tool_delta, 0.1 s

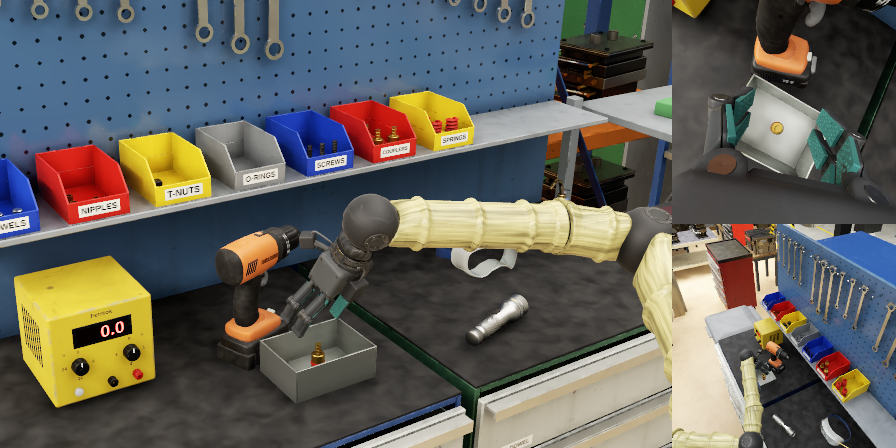R -20 762 1419, -37 86 34, 67 0 74, 80. Camera 877, 1 39 92, 100 -2 0

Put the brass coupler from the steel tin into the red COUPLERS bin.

R495500508
